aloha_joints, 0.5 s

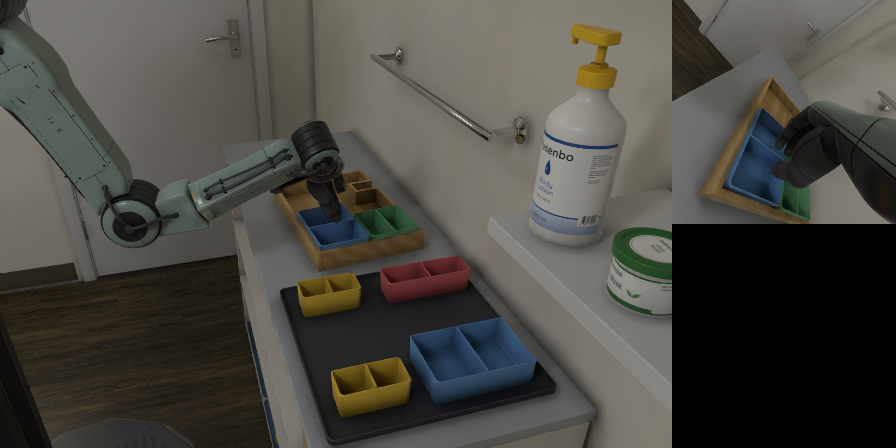R joints 14 16 98 43 -95 -87, 626 17 106, 34 3 -94, 19 98 10, 20, tips 19 37 149, 31 76 150, 8 75 150, -14 50 73. Torso joints 656. Base. Camera 227 -994 686, 33 81 -49, 92 -38 -1
[0.241, 0.286, 1.709, 0.757, -1.652, -1.521, 0.17, 0.019, 0.037, 0.149, 0.031, 0.076, 0.150, 0.008, 0.075, 0.150, -0.014, 0.050, 0.073, 0.656, 0.000, 0.000, 0.000]

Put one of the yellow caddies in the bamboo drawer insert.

[0.449, 0.215, 1.848, 0.735, -1.631, -1.353, 0.17, 0.019, 0.036, 0.149, 0.030, 0.075, 0.150, 0.008, 0.076, 0.150, -0.013, 0.048, 0.080, 0.656, 0.000, 0.000, 0.000]
